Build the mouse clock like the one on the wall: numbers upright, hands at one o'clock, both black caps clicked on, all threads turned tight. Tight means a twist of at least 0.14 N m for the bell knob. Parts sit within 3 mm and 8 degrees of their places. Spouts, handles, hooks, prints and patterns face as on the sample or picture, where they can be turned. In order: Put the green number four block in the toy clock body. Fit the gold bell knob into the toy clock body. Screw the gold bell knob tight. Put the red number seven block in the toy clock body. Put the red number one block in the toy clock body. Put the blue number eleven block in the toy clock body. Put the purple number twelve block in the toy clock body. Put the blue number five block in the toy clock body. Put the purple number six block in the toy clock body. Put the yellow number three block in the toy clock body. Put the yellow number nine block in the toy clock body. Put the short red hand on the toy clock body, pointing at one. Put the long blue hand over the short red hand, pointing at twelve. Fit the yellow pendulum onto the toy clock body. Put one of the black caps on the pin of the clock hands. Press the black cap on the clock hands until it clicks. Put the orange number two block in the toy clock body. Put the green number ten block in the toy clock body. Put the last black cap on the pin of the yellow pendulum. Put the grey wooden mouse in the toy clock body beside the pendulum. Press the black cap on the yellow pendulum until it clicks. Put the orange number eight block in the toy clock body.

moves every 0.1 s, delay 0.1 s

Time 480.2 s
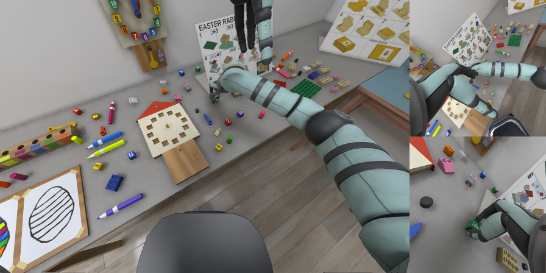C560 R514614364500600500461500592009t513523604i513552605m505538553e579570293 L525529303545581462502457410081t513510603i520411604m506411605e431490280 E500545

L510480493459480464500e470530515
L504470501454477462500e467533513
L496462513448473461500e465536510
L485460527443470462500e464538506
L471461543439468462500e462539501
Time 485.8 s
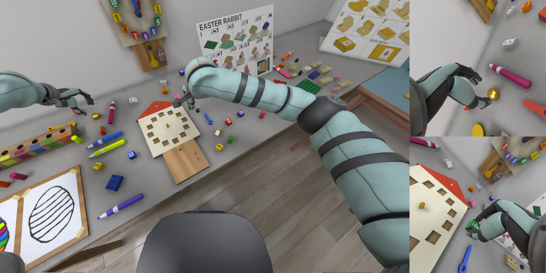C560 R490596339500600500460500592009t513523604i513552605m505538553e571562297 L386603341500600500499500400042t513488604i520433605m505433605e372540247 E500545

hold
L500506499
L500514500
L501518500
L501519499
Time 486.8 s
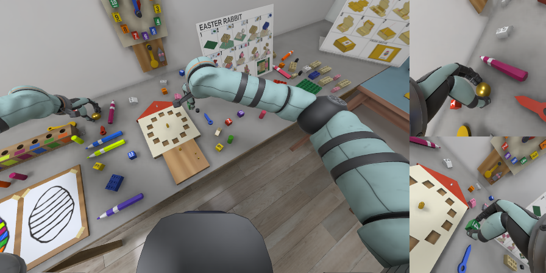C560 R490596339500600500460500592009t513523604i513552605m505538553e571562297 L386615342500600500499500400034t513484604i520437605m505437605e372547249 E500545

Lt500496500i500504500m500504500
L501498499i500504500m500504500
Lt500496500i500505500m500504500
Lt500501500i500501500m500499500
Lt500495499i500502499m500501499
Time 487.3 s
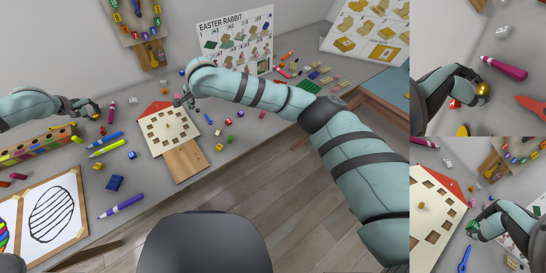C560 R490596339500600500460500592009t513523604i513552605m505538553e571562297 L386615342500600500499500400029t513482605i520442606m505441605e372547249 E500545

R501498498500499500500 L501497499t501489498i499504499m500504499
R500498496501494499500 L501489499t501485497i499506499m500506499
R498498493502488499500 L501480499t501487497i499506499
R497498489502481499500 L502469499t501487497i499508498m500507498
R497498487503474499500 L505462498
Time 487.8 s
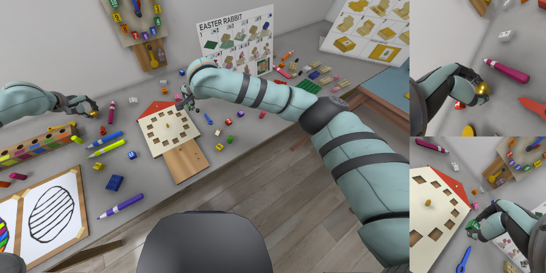C560 R489596337501600502444499583009t513523604i513552605m505538553e573562296 L386607342500600500499500400026t513480604i520441605m506441605e372543248 E500545

R497498486503470498500 L516461498500499500500
R497498486503469497500 L528466499
R497498487503468497500 L537479500
R497499487503468496500 L541492500
R496501487503468496500 L538498499
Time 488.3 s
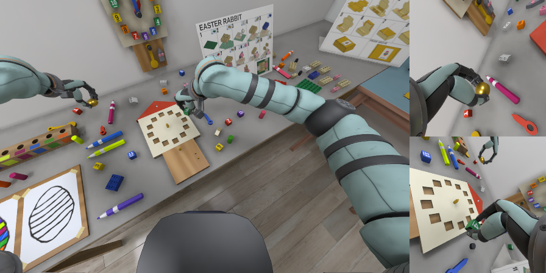C560 R486596330503599510407499538009t513523604i513552605m505538553e576563295 L401594342500600500500500400026t513480604i520442605m506441605e373539250 E500545

R496502488503467495500 L530501499
R497504488503467494500 L520503499
R498506489503468494500 L512504499
R498509492503469494500 L505502499
R499511494502471494500
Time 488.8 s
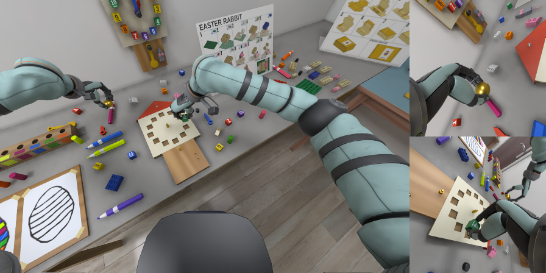C560 R484600325505598518403509478009t513523604i513552605m505538553e570564296 L411596342500600500500500400026t513480604i520442605m506441605e374542254 E500545

R500511495502476494500
R501511497502481495500
R501511499501490497500
R501510499
R501506499500500500500
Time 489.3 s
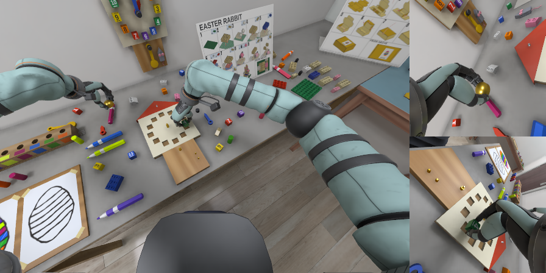C560 R484607324506597522414516452009t513523604i513552605m505538553e565565296 L411596342500600500500500400026t513480604i520442605m506441605e374542254 E500545

hold
hold
Rt502511497
hold
hold
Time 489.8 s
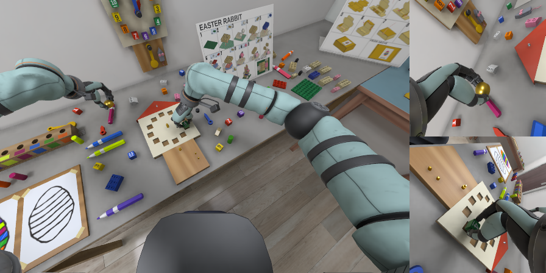C560 R484607324506597521414516452009t514523604i513552605m505538553e565566296 L411596342500600500500500400026t513480604i520442605m506441605e374542254 E500545

R501499499
R501501500501501501500
R501502500
R501502499
R501501498
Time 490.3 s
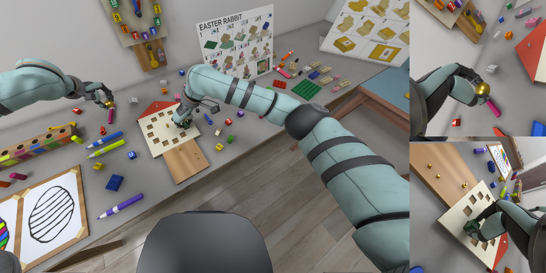C560 R484609324506597522413516453009t514524604i513552605m505538553e565567296 L411596342500600500500500400026t513480604i520442605m506441605e374542254 E500545

R500500496
R500499497498500501500
R501499499494500502500
R501501501492500503500
R502502502490500503500
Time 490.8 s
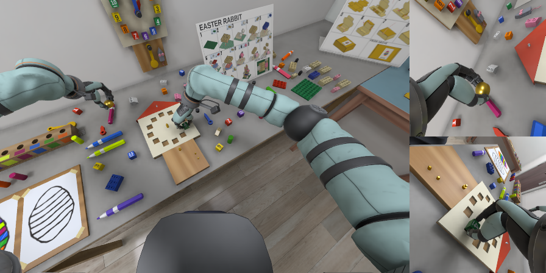C560 R484610324503599515413510452009t514523604i513552605m505538553e564568295 L411596342500600500500500400026t513480604i520442605m506441605e374542254 E500545

R502502502490500502500
R502501502491500502500
R502500502493500502500
hold
Rt500510498
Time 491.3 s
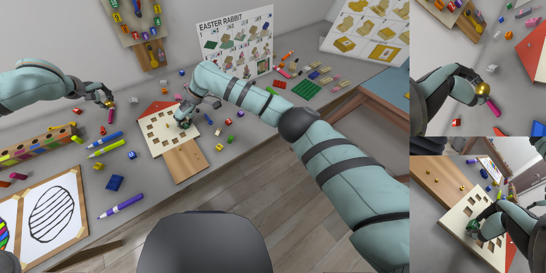C560 R484611325499600500413499451009t514524604i513552606m505538553e561569295 L411596342500600500500500400026t513480604i520442605m506441605e374542254 E500545

hold
hold
R501499499t500505499i500495499 Lt502487497
R501498499t501500500i501500500
Rt500499500i500501500
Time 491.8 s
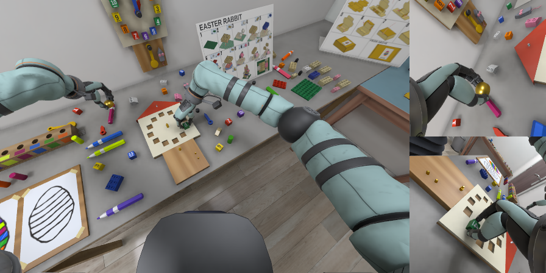C560 R484611325499600500413500451010t513523605i513553606m505538553e561569295 L411596342500600500500500400026t513480604i520442605m506441605e374542254 E500545

Rt500499500i500502500
Rt500498500
Rt500497500i500503500
Rt500495500i500507500m500499504
Rt500497500m500500505
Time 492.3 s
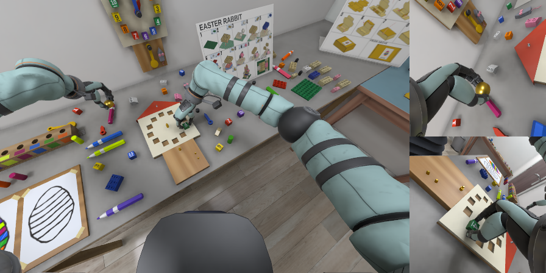C560 R484611325499600501413500451016t513519605i513557606m505537553e562569295 L411596342500600500500500400026t513480604i520442605m506441605e374542254 E500545

Rt500499500i500504500m500500505
R501497499i500501500m500500505 L504497499500498500500
R501494499m500500504 L510493501500494500500
R501491499m500499504 L518490504500489500500e507503516
R501487499m500500502 L529491507500482500500e514507528
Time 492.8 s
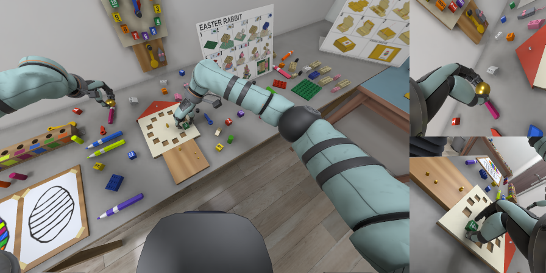C560 R484609325500600500413500452018t513518605i513561606m505537561e562568295 L415594343500600500509500400026t513480604i520442605m506441605e376542257 E500545

R501484498t500497500i500503500 L538494509500477500500
R501480497500502500500t500491500i500508500 L541496510500473500500
R500478496500504500500t500486500i500513500 L542498510500470500500
R497478491500506500500t500483500i500516500 L542499511500469501500
R494480487500507501500t500482499i500517499 L541503510500470501500
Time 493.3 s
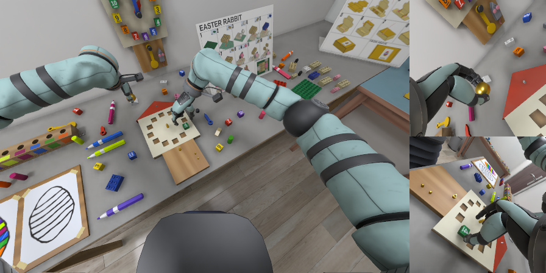C560 R483599323500600501410500457038t513505605i513574606m505537562e564563297 L436594349501600499557499418026t513480604i520442605m506441605e392548280 E500545

R492484482500507501500t500484498i500515498 L539510509500471501500
R491489479499507500500 L532517508501474501500
R490494478499507500500 L521522504501480500500
R489499477500507500500 L511523501501486500500
R489503477500508500500 L504519499501493500500
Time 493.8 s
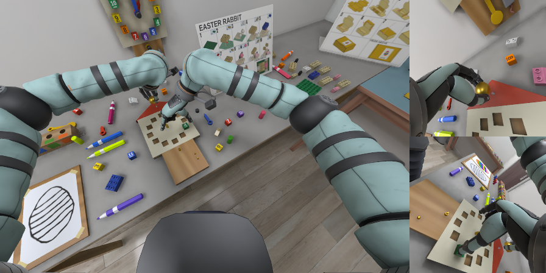C560 R477595313500600500405500469061t513490603i513589604m505537562e566562297 L450604352500600500586500449026t513480604i520442605m506441605e412552293 E500545

R490506479500508500500 L501512499
R492511482500507501500 L500505499500500500500
R495515486499505501500
R497517492499504500500
R499517496500504500500
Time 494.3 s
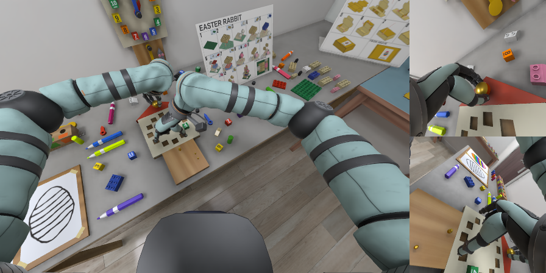C560 R473602305500600500402500481061t513489603i513589604m505537562e566567296 L451608353500600500587500450026t513480604i520442605m506441605e414554293 E500545

R500515498
R501513499
R501510499
R501507499
R501505499
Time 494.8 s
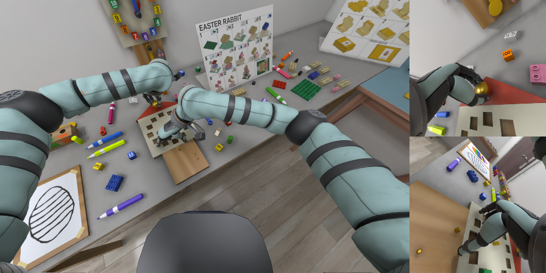C560 R473609304500600500401500483061t513489603i513589604m505537562e566571294 L451608352500600500587500450026t513480604i520442605m506441605e414554293 E500545

R501503499 Lt500487497i499507499m499507497
R500504499
R500505499
R501505499
R501505499
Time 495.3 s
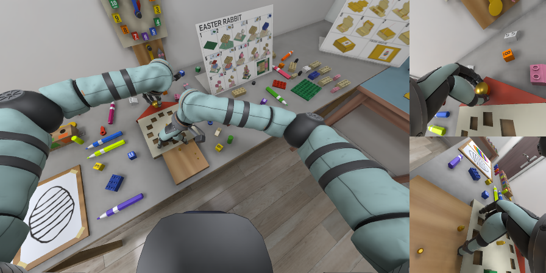C560 R473612305499600500401499483062t513489603i513589604m505537562e566573293 L451608353500600500587500450026t513480604i520442606m505442605e414554293 E500545

R501507499
R501509500
Rt501502501
hold
hold
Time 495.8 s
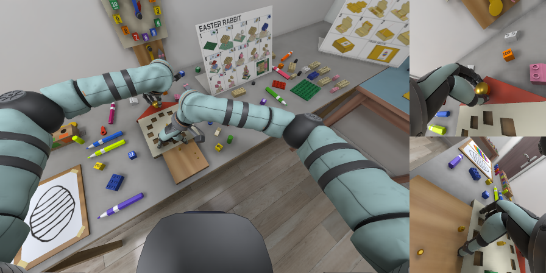C560 R473613305499600500401499483063t512488603i512589604m505537562e566573294 L450608353500600500587500450026t513480604i520442606m505442604e414554294 E500545

Rt501503501
Ri502499501
hold
Rt502504501
hold
L499498500
Rt501505501
Rt501505501i501498501
Ri501497501 L500499500
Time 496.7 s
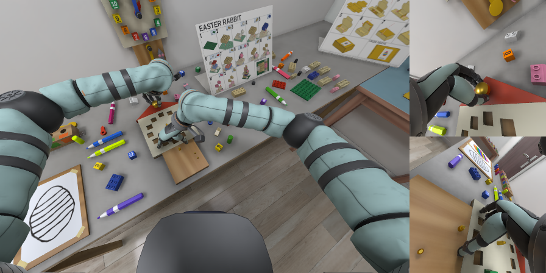C560 R473612305500600500401500483063t513489603i513590603m505537562e566573294 L450608353500600500587500450026t513480604i520442606m505442604e413554294 E500545

hold
Rt501505501i501496502
Rt501505500
Ri501495502
Ri501495502
